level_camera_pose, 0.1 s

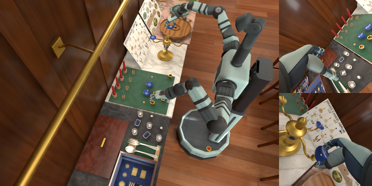R 251 1105 1455, -2 100 0, -100 -2 -5, 53, tips 13 6 105, 20 71 106, 5 71 105, -9 34 52. L 102 989 612, 0 100 0, 93 0 -36, 81, tips 13 10 103, 18 -89 104, 3 -89 105, -11 -90 102. Base. Camera 1344, -2 83 56, 100 2 0
R563776614498600500400498495053t500500500i500500500m500500500r500500500 L526747403500600500593500464081t500500500i500500500m500500500r500500500 B500500500

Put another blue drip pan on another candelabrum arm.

R563781614498600500400498495038t500502500i500499500m500499500 L525747403
